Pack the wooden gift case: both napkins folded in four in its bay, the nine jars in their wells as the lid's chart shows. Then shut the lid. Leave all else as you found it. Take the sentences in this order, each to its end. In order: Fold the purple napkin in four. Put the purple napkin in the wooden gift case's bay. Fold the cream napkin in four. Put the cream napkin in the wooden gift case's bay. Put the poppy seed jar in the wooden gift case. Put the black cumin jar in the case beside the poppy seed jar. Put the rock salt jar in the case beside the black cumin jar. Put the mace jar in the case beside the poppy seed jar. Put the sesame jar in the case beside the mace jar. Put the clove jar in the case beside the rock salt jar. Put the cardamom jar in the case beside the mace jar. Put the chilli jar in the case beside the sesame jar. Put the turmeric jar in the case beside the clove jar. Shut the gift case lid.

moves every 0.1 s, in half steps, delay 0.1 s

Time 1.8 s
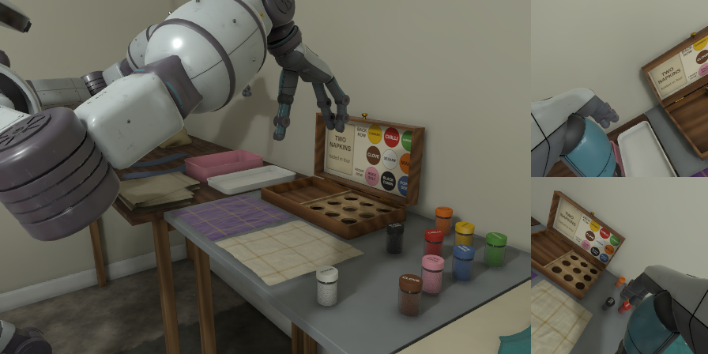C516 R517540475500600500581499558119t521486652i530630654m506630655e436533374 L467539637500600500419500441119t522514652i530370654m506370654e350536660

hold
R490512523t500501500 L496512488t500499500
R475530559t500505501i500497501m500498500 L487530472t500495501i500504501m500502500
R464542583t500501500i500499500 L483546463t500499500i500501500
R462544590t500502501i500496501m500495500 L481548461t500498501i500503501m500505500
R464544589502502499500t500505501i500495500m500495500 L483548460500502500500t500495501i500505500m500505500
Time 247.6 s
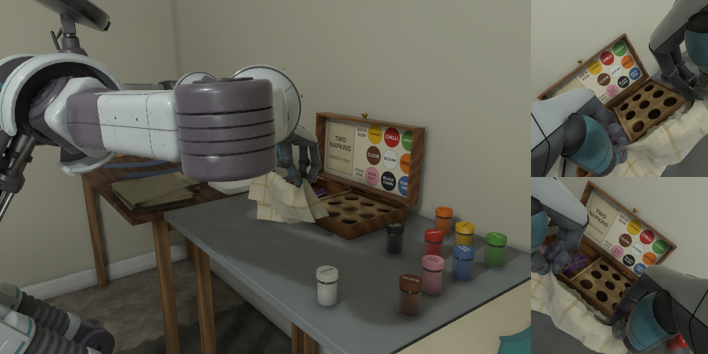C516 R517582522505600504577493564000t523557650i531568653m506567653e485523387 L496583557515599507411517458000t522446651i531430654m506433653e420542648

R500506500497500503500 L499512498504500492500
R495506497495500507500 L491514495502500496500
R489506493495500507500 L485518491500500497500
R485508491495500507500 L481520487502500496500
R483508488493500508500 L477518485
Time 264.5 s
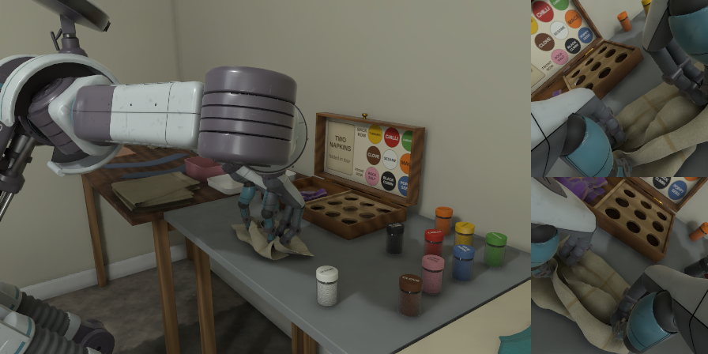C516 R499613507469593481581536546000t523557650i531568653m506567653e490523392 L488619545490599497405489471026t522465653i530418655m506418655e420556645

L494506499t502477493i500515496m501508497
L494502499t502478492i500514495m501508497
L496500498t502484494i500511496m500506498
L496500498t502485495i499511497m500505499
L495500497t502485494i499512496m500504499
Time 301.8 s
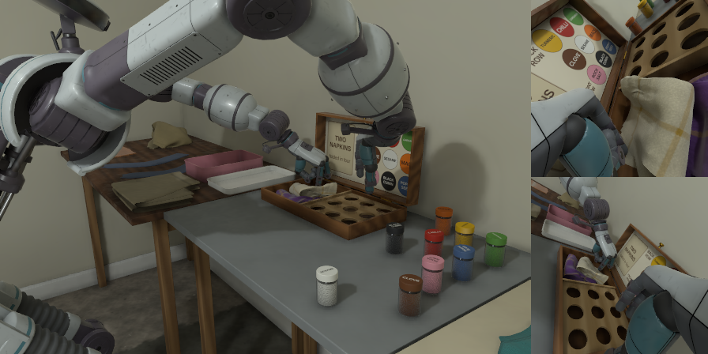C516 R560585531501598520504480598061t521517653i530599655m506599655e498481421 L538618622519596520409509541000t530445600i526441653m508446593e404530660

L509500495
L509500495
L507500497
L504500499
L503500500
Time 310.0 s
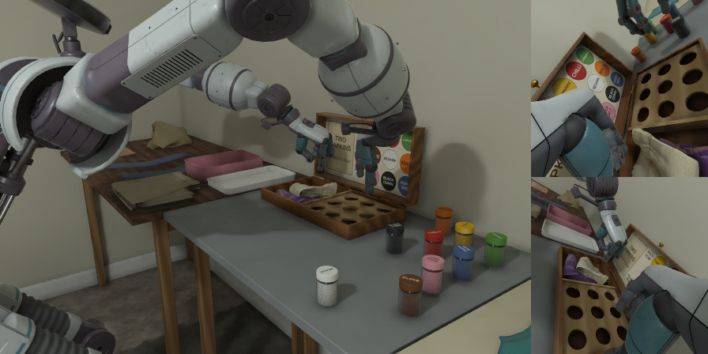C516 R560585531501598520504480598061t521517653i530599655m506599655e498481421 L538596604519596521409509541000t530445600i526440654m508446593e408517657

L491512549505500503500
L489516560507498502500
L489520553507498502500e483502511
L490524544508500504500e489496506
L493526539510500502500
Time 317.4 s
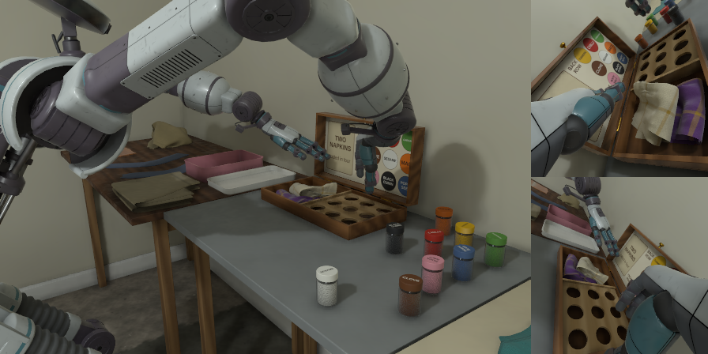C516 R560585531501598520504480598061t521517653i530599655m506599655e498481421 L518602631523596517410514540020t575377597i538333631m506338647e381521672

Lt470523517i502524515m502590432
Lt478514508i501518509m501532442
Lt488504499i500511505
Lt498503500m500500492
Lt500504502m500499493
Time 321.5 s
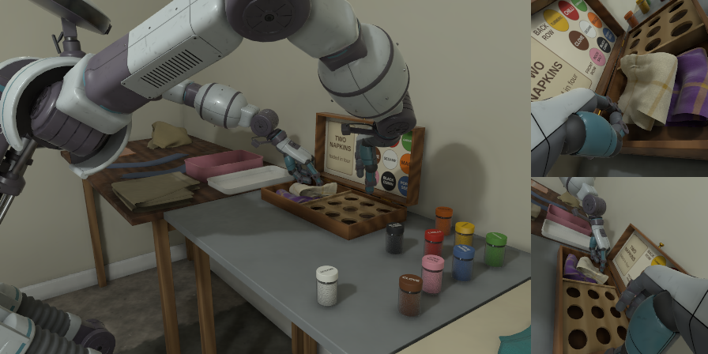C516 R560585531501598520504480598061t521517653i530599655m506599655e498481421 L526621634511598515409504541000t544406619i541364650m508450580e394529666

L507500497i500500499
Lt500499499
L502500499
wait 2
Li500500501
hold
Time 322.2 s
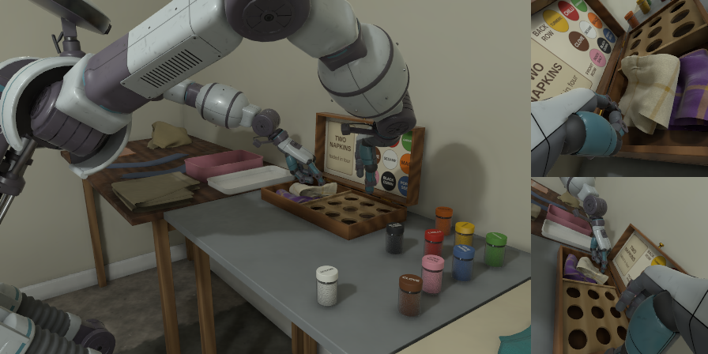C516 R560585531501598520504479598061t521517653i530599655m506599655e498481421 L527620634511598515409504541000t544404617i541364649m508450580e395529666

L502500499
hold
L502500499
hold
hold
L495492504499500506500
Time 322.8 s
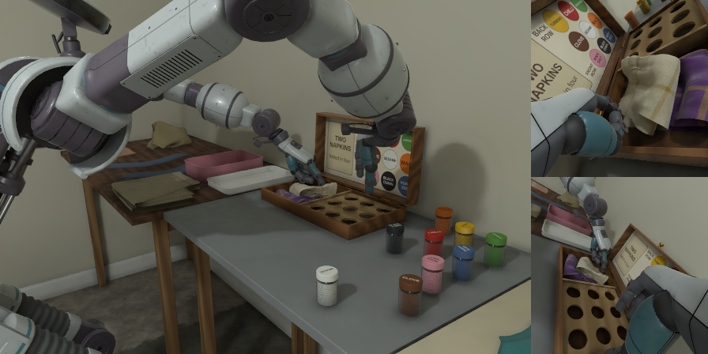C516 R560585531501598520504479598061t521517653i530599655m506599655e498481421 L527620633511598515409504541000t544404617i541364650m508450580e396529666

L491484508499500508500
L488480507500500510500
L485488507500500510500
L482494509
L479500509
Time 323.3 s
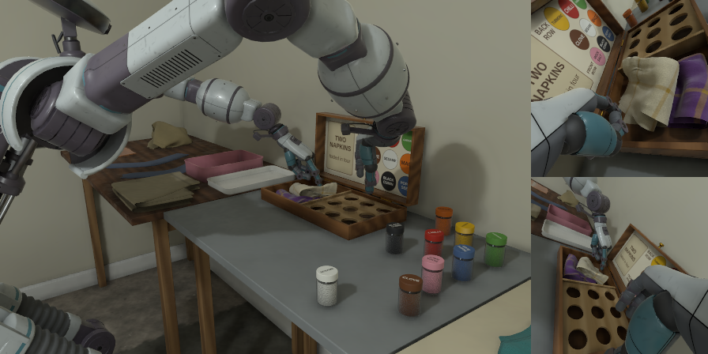C516 R560585531501598521504479598061t521517653i530599655m506599655e498481421 L523617635503599515409497541000t544404617i541364650m508450580e395527666

L480502511498500501500e483496508
L483504508
L491506505
L497510500
L500512500
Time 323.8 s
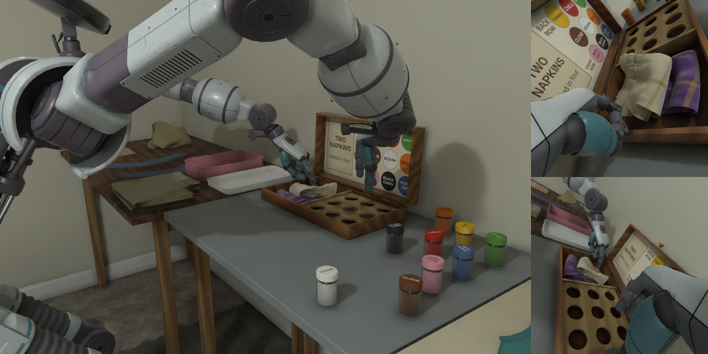C516 R560585531501598521504479598061t521517653i530599655m506599655e498481421 L520618637503599514409497541000t544404617i541364650m508450580e392527668

L500514500
L500510500
L500510500
hold
hold
L498502491503490503500
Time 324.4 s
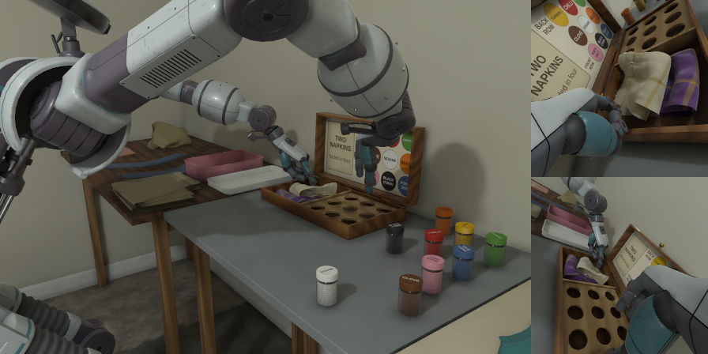C516 R559585531501598521504479598061t521517653i530599655m506599655e498481421 L520619637503599513409497541000t544403616i541364650m508450580e392528668

L493496482503482503500
L492490478505478503500t501501502
L492488481505478503500t501501501e511462491
L495490484503480503500
L496492488503480503500
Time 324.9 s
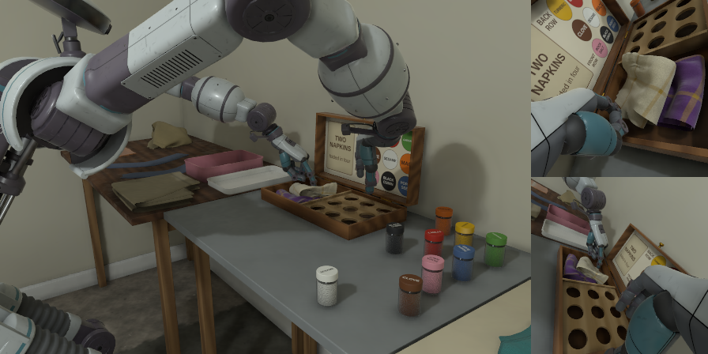C516 R560585531501598520504479598061t521517653i530599655m506599655e498481421 L518617633498599516404494526000t545404618i541364650m508450580e394520666

L497498493503478503500t499500499
L498498494503480503500
L500502497501488502500
L502504499
L500510500
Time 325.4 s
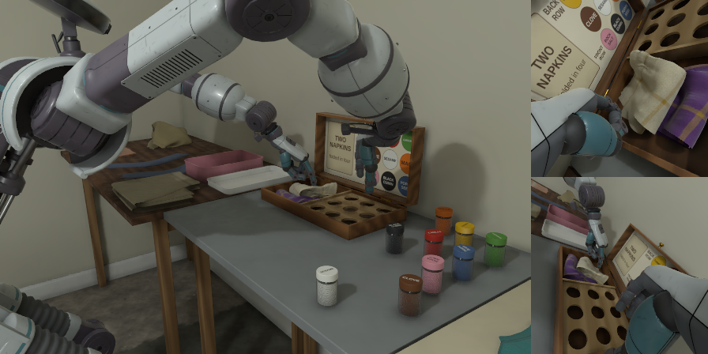C516 R560585531501598520504480598061t521517653i530599655m506599655e498481421 L517617631494598517401492511000t544404617i541364650m508450580e396519665

L500512500
L500510500
Li500499499
hold
L498504501500500503500i499500500
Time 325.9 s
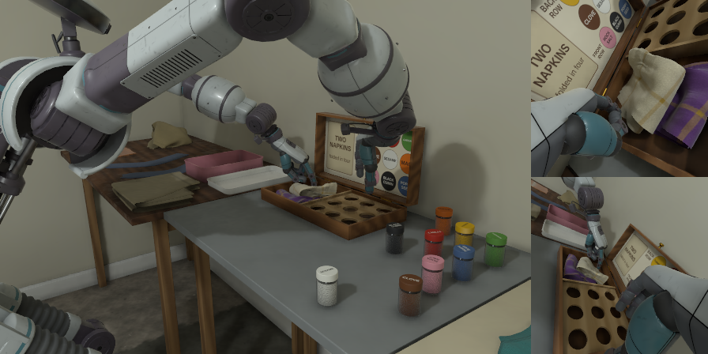C516 R560585531501598520504479598061t521517653i530599655m506599655e498481421 L517618631494598517401492511000t544404617i540364650m508450580e396520665

hold
Li500501500
Li500502500
L504502499
L507502497i500502501
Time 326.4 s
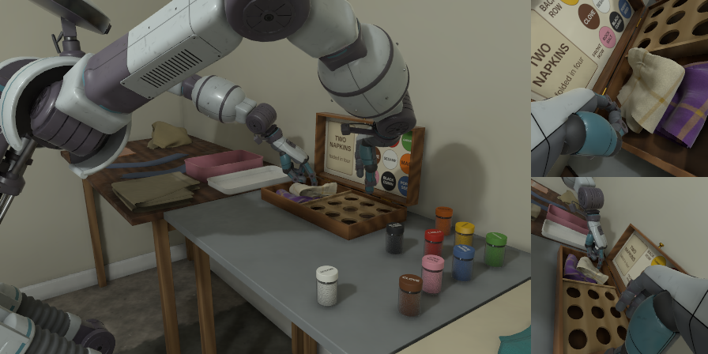C516 R560585531501598520504479598061t521517653i530599655m506599655e498481421 L518618631494598516401492511000t544404617i540363649m508450580e396520665

L507502497i500502501e512494493
L507504497
L507504497
L507504497
L507504497
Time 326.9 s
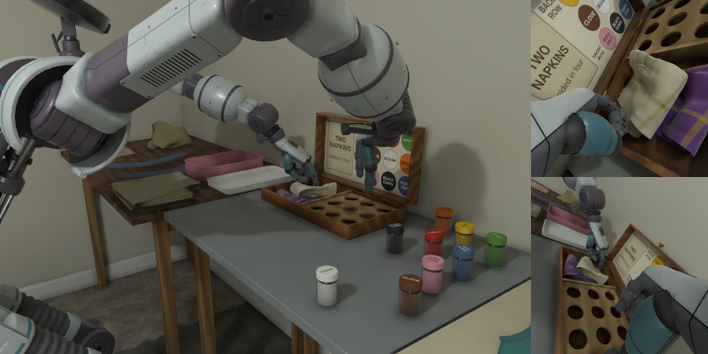C516 R560585531501598520504480598061t521517653i530599655m506599655e498481421 L519618630494598516401492511000t544404617i540365650m508450580e398520664

L508504494i501500500
L508504494
L509504495
L507504497i501499500
L507504497
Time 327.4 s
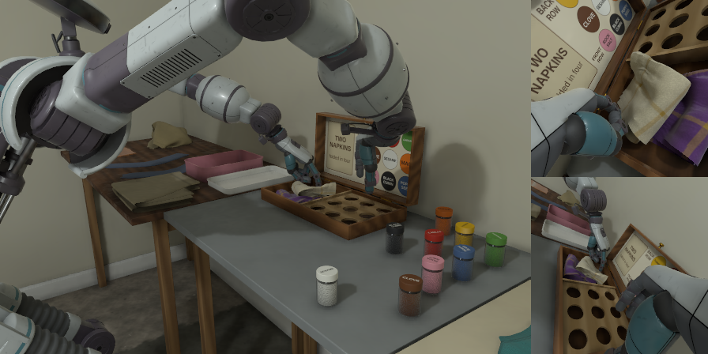C516 R560585531501598520504479598061t521517653i530599655m506599655e498481421 L521618629494598516401492511000t544404617i540365650m508450580e400520663

L507504497
L507504497
L507504497
L507504497
L509504495
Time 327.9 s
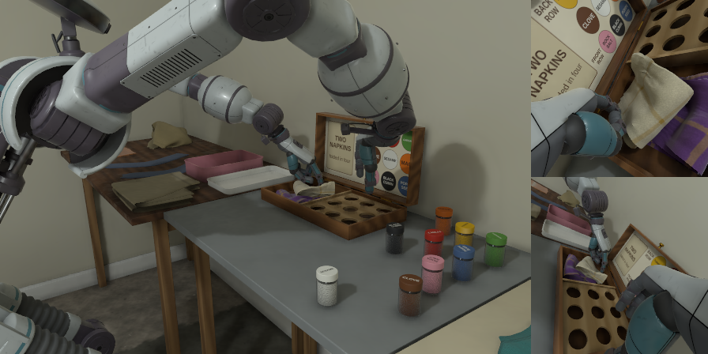C516 R560585531501598520504479598061t521517653i530599655m506599655e498481421 L523618628494598516401492511000t544404617i540363649m508450580e402521662

L508504494i500501501
L505504496
hold
Li501499500
Li501500500
hold
L500502500i500501500
L498496501
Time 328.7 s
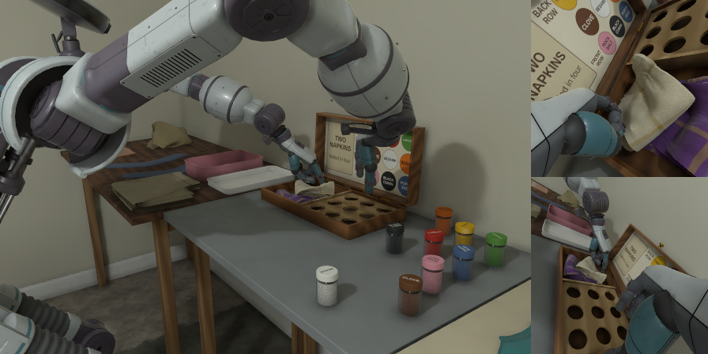C516 R560585531501598520504479598061t521517653i530599655m506599655e498481421 L524618628494598516401492511000t544404617i540363650m508450580e403521661

L498486501i500500499
L498480501e497484500
L499476498500500500500e497482500
L496478498500504497500e494486502
L496476498501508494500i500500501
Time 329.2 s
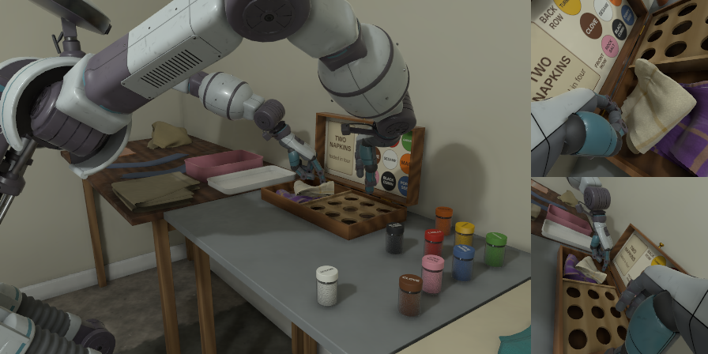C516 R560585531501598521504479598061t521517653i530599655m506599655e498481421 L524614628494598517401492512000t544404617i540363649m508450580e401518662

L496478498499510493500
L496480498499510493500
L495478497499510493500i500501500
L494478492498510494500
L494478492498510494500
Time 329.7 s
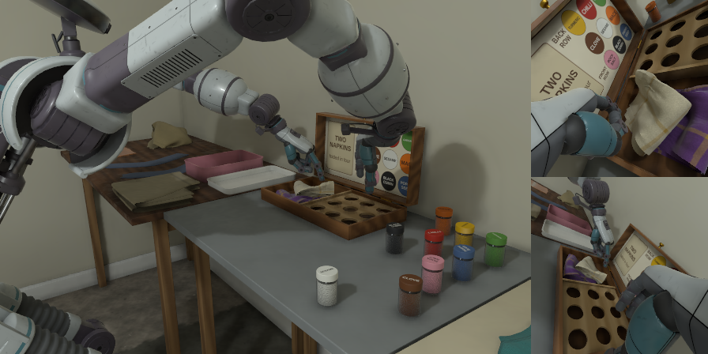C516 R560585531501598521504479598061t521517653i530599655m506599655e498481421 L523608626502599516402499521000t544404617i540364650m508450580e396517664

L492478493499510493500
L492478491499510493500
L492478491499510493500e482492509
L492478491499512493500e478490508
L491478489498510494500e482490507
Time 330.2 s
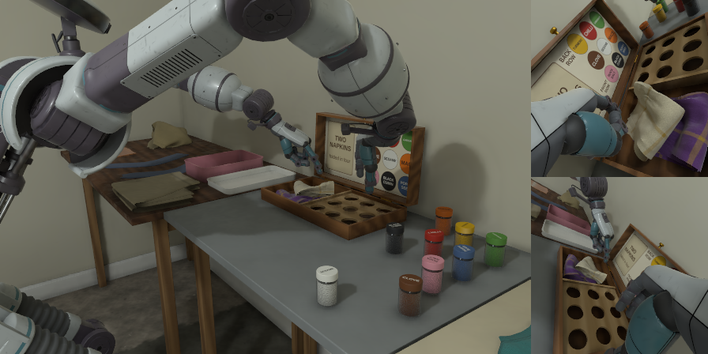C516 R560585531501598521504479598061t521517653i530599655m506599655e498481421 L522603624510598516404505529000t544404617i540364650m508450580e392516666

L494486492497506497500
hold
L500504500500500500500
L501502502
hold
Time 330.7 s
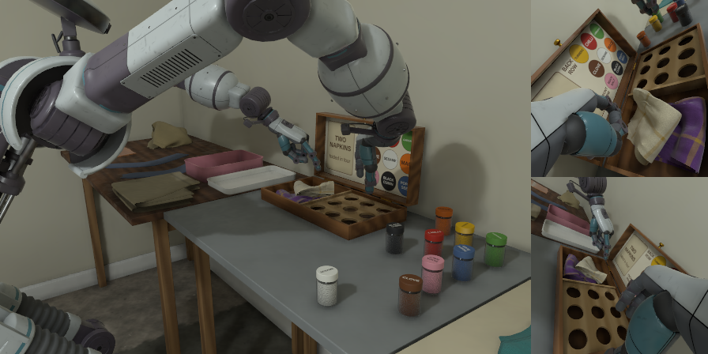C516 R560585531501598520504480598061t521517653i530599655m506599655e498481421 L521600623512598514406507533000t544404617i540364650m508450580e390514667

L502500499
L509508492501494504500
L520516486502488509500
L527520483503484510500
L526520484505484509500
L521522485505484509500
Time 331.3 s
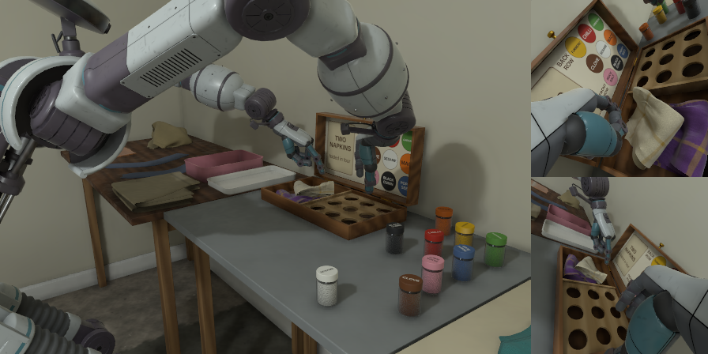C516 R560585531501598520504480598061t521517653i530599655m506599655e498481421 L525604621505598516403501524000t544404617i540364650m508450580e399515663

L520522489503484510500
L517524492504486512500e543496473
L513526494505486509500e538496474
L509528495
L507528499501496502500
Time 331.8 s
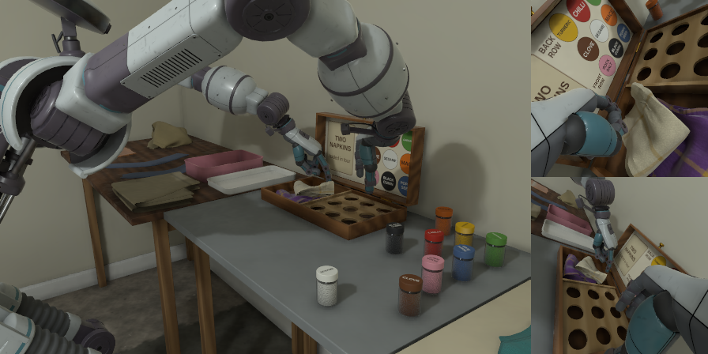C516 R560585531501598520504480598061t521517653i530599655m506599655e498481421 L529610619494598520401492511000t544404617i540364650m508450580e408515657

L504528499
L504528499
L503524500
L500518500
L500514500
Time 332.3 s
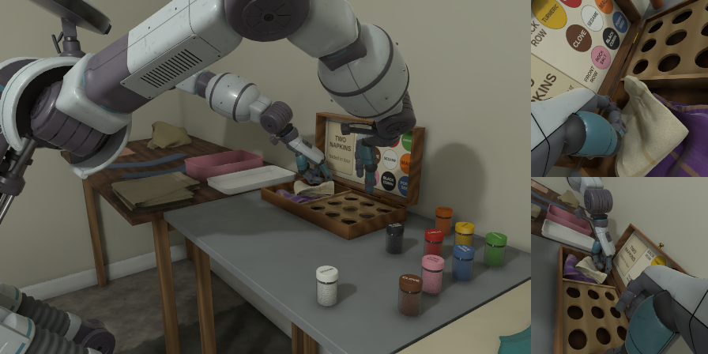C516 R560585531501598520504480598061t521517653i530599655m506599655e498481421 L530616618494598520401491510000t544404617i540364650m508450580e410519656

L500510500
L500506500
hold
hold
L497504505
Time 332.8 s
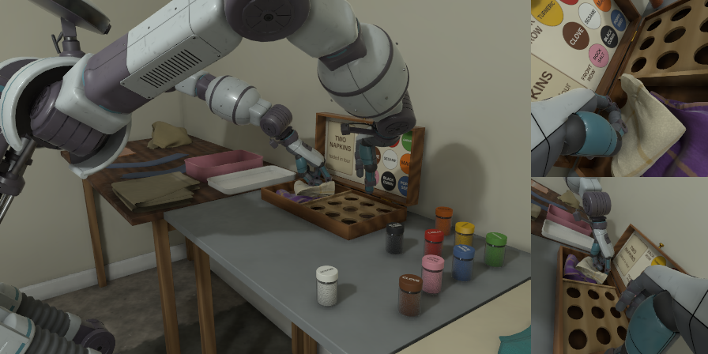C516 R559585531501598521504479598061t521517653i530599655m506599655e498481421 L530618618494598520401492510000t544404617i540364650m508450580e410521656

L492504509
L492504512e493492503
L492504512
L493504511
L493504508
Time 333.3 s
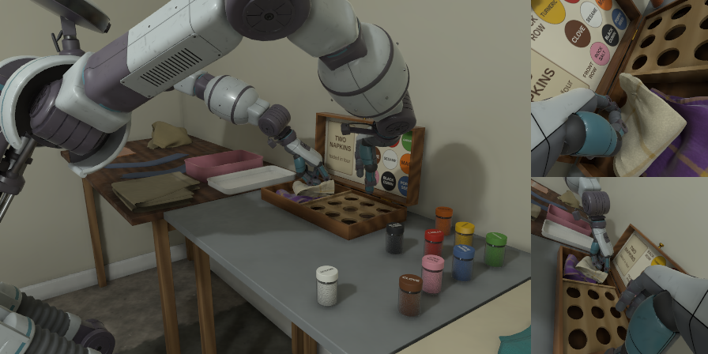C516 R560585531501598521504479598061t521517653i530599655m506599655e498481421 L528618620495598520401493511000t544404617i540363649m508450580e409520657

L495502509i499503501
L495502509
L495502507
L495502507i500503501
L495502507
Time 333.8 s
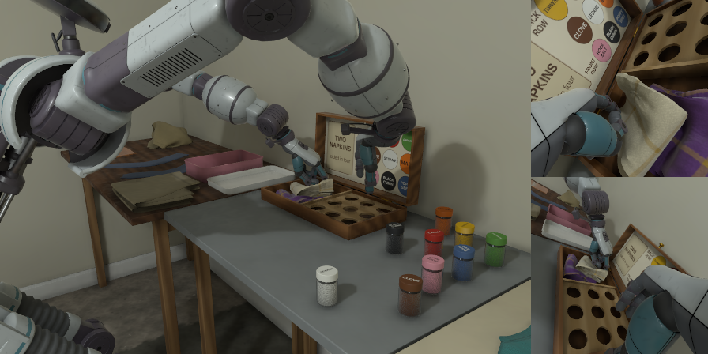C516 R560585531501598521504479598061t521517653i530599655m506599655e498481421 L527618622495598520401493511000t544404617i540363649m508450580e407520658

hold
L495502504
hold
L498502504
hold
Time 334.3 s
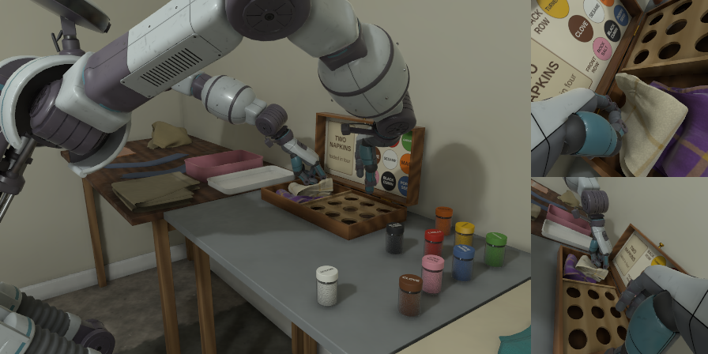C516 R560585531501598521504479598061t521517653i530599655m506599655e498481421 L526618623495598520401492511000t544404617i540364649m508450580e406520659

L498496501i500502501
L497488500
L499480498i500502501
L499474498i500499500
Re498500501 L499474498499504498500e493482503
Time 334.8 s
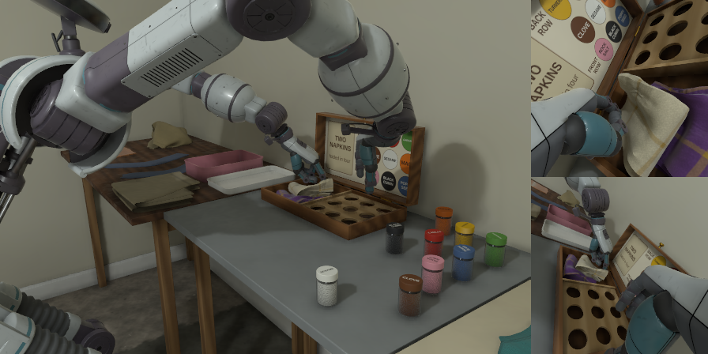C516 R560585531501598520504480598061t521517653i530599655m506599655e498481421 L526615623494598520401492510000t544404617i540366650m508450580e405518659

L496476498499508496500
L496476498498510494500
L495476497497512493500
L493478498497512493500
L493478495499510493500
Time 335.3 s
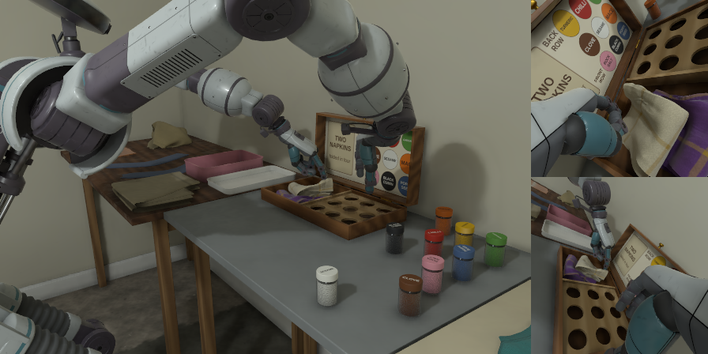C516 R560585531501598521504479598061t521517653i530599655m506599655e498481421 L525609623500598518402497519000t544404617i540364650m508450580e400516662

L493476495498510494500
L492476493498510494500
L492476493497510493500
L491478492497510493500e481488508
L491478492498510494500e479492509
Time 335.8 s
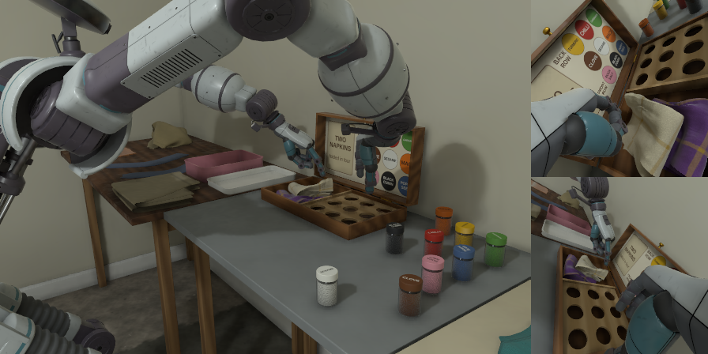C516 R560585531501598521504479598061t521517653i530599655m506599655e498481421 L523603621508598516404504528000t544404617i540364650m508450580e394514665

L491478492498510494500e479494509
L493490495
L499494498
hold
hold
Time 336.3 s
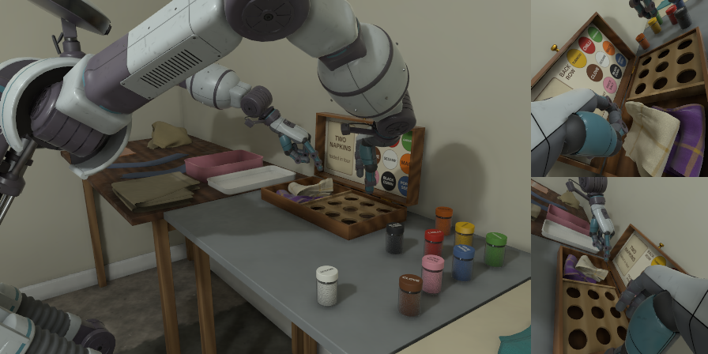C516 R560585531501598521504479598061t521517653i530599655m506599655e497481421 L522599619512598515406507533000t544404617i540364650m508450580e392513666

L504504499500504503500
L507508499499506506500
L509512498498508507500
L509512495498508507500
L508512494501508507500
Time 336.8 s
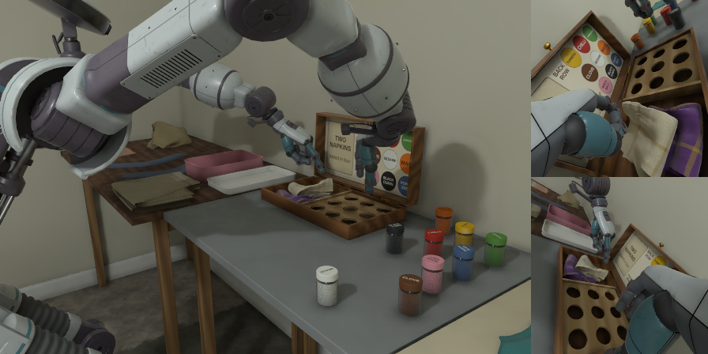C516 R560585531501598520504480598061t521517653i530599655m506599655e497481421 L523601619509599513407503538000t544404617i540364650m508450580e395515665

L508510494501508507500
L507510492
L504510492e511500494
L502512490e509496495
L504512489
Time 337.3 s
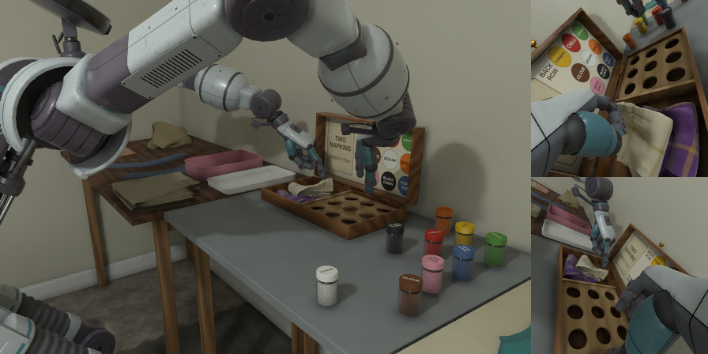C516 R560585531501598520504480598061t521517653i530599655m506599655e498481422 L525604617506599513409500541000t544404617i540364650m508450580e398515663

L504514486
L504514486
L504514486
L504514486
L504514486
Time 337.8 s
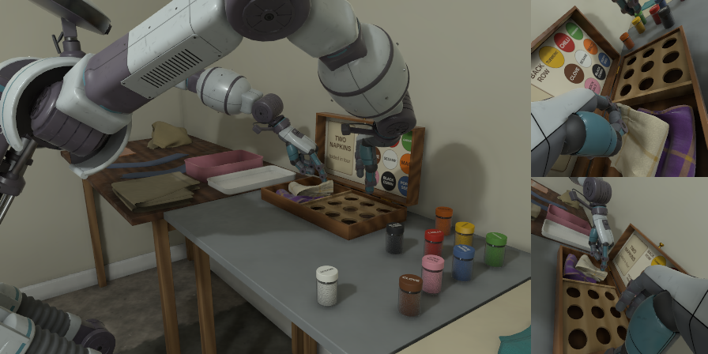C516 R560585531501598520504480598061t521517653i530599655m506599655e498481421 L526607614506599513409500541000t544404617i540364650m508450580e401517662

L503516487
L503516487
L501516489
L501516492
L502516493
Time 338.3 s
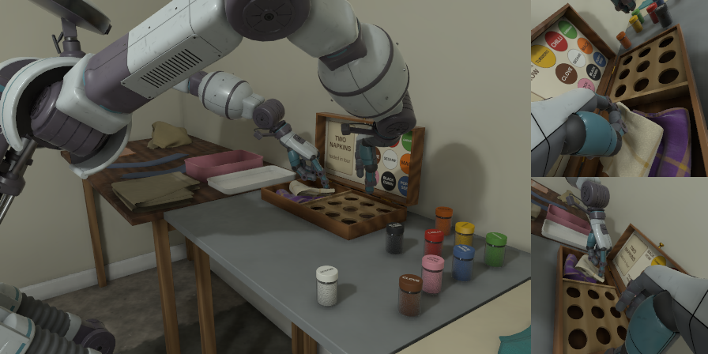C516 R560585531501598520504480598061t521517653i530599655m506599655e498481421 L526612610506599513409500541000t544404617i540364650m508450580e403519661

L502514493e509504495
L501514494e505498496
L500514497
L503510497
L500516497
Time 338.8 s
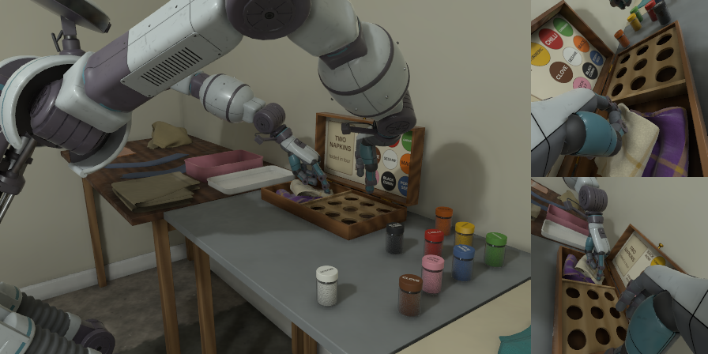C516 R560585531501598520504480598061t521517653i530599655m506599655e498481422 L527616609506599513409500541000t544404617i540364650m508450580e405520660

L502508499
hold
hold
L500492500
L500482500
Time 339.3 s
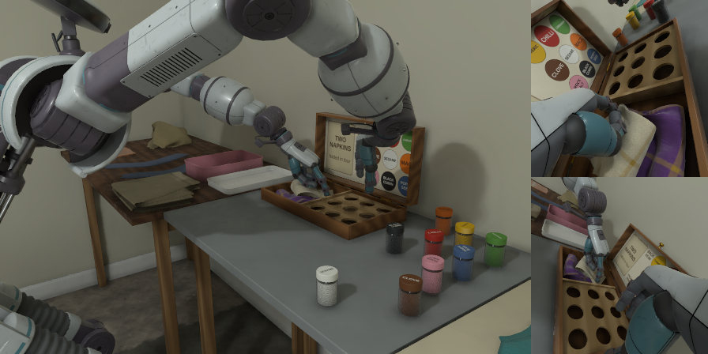C516 R560585531501598520504480598061t521517653i530599655m506599655e498481421 L527616609506599513409500541000t544404617i540364650m508450580e405521660

L500472503
L498466501
L498464501
Re498500501 L500466503e494478499
L499472506499498498500
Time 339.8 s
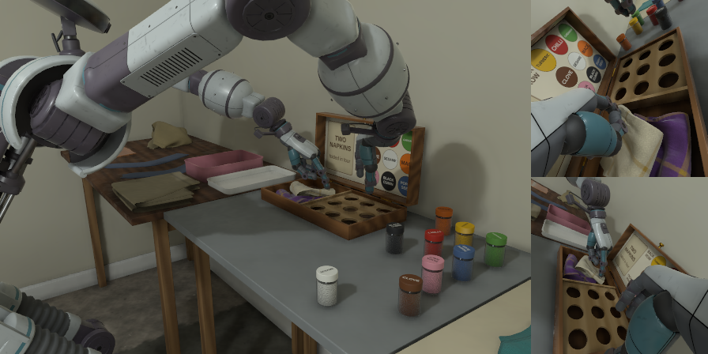C516 R560585531501598521504479598061t521517653i530599655m506599655e498481422 L527608609506599513409500541000t544404617i540364650m508450580e403517660

L498478507500496497500
L494480512500496497500
L493482513500496497500
L490482516501494494500
L489484519501494494500
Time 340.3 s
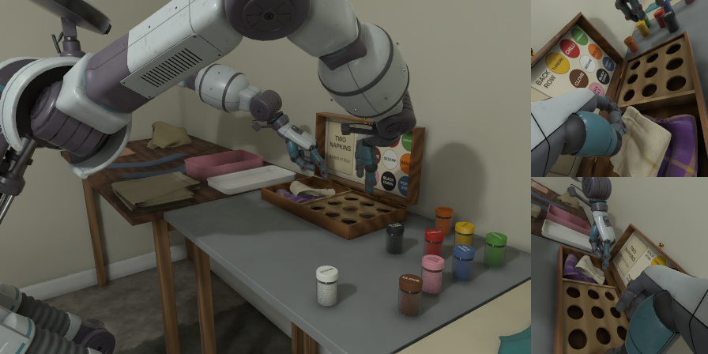C516 R560585531501598521504479598061t521517653i530599655m506599655e498481422 L526603612508599513407503538000t544404617i540364650m508450580e400514662

L488486523
L489488524500496497500e476494512
L487490526501494494500e478492510
L487492526
L491494518500498497500
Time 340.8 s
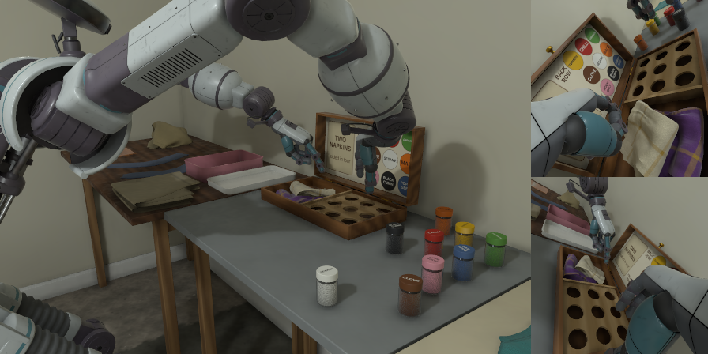C516 R560585531501598521504479598061t521517653i530599655m506599655e498481422 L522599619512598514406507533000t544404617i540364650m508450580e393512665

hold
hold
hold
L494510512501494504500
L489518527502486509500
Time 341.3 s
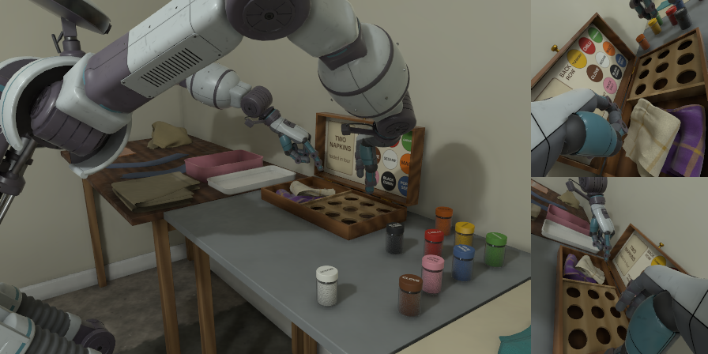C516 R560585531501598521504479598061t521517653i530599655m506599655e498481422 L522599620513598514406507533000t544404617i540364650m508450580e392512666

L486522534502484512500
L488522530502484512500
L492524525503484510500e511496494
L494524521503484510500e512494493
L497524518503486510500e518498491
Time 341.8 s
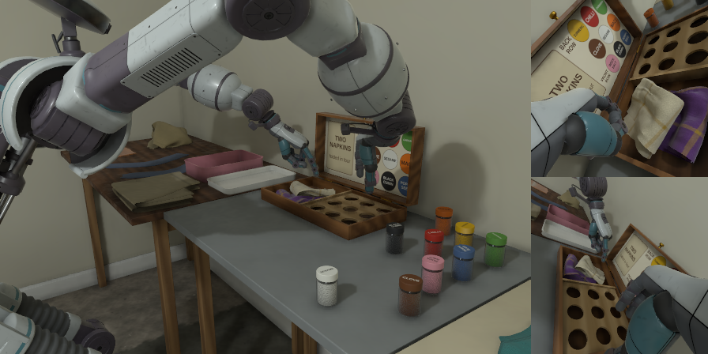C516 R560585531501598520504480598061t521517653i530599655m506599655e498481422 L518605627501599517402498519000t544404617i540364650m508450580e393513665

L500526516503486510500
L502530512
L502532512
L502532509
L502530506
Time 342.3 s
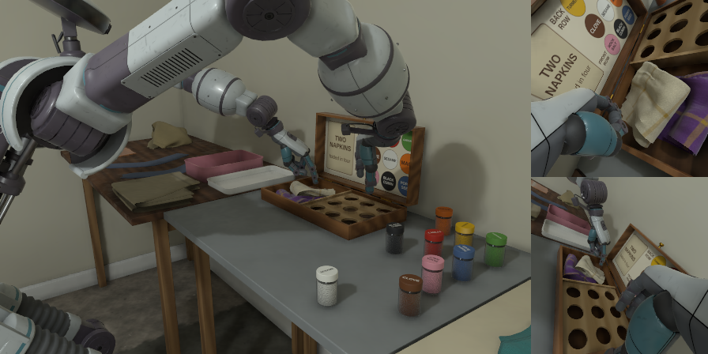C516 R560585531501598520504480598061t521517653i530599655m506599655e498481422 L518614631494598518401492511000t544404617i540364650m508450580e397516664

L501524502500500500500
L501520502e506506498
L500514500
L500510500
hold
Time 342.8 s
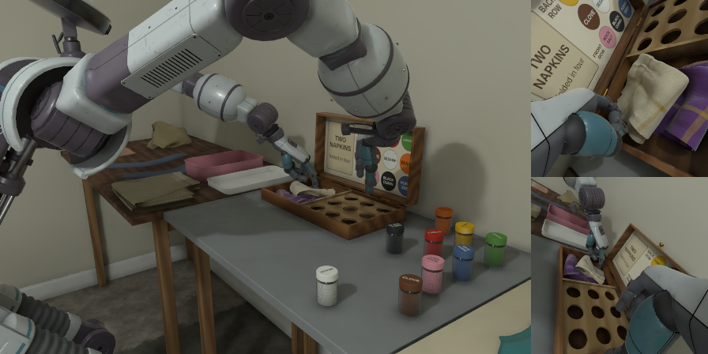C516 R560585531501598521504479598061t521517653i530599655m506599655e498481422 L518618632494598518401492511000t544404617i540364650m508450580e398518664

Li500499499
hold
L500504500
hold
L505504496
L508504491
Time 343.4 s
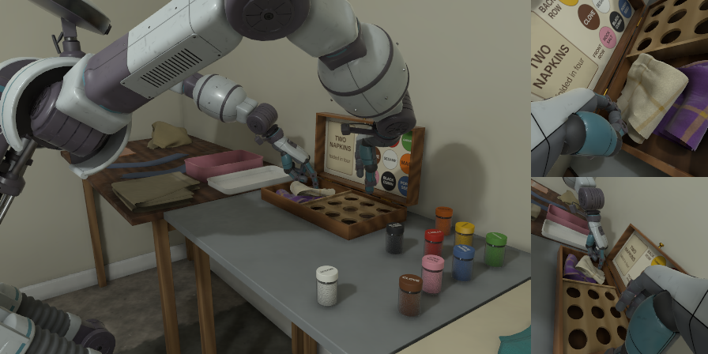C516 R560585531501598521504479598061t521517653i530599655m506599655e498481422 L518618632495598518401492511000t544404617i540363649m508450580e397518664

L511504488
L510502490i501501501
L508502491
L508504491
L508504491i501501500
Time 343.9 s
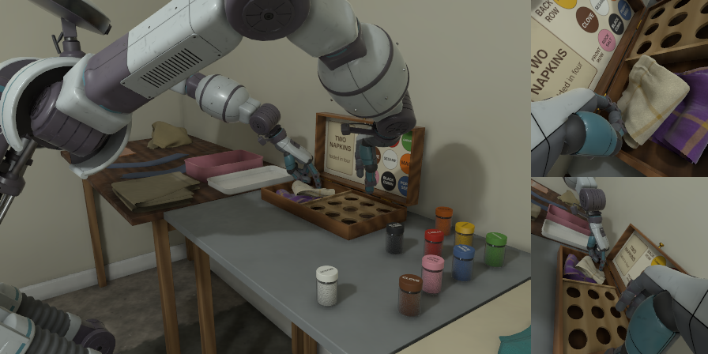C516 R560585531501598520504480598061t521517653i530599655m506599655e498481422 L521618629495598518401493511000t544404617i540364650m508450580e400519663

L507504492
L507504492
L507504492i502500500
L505504493
L503504495
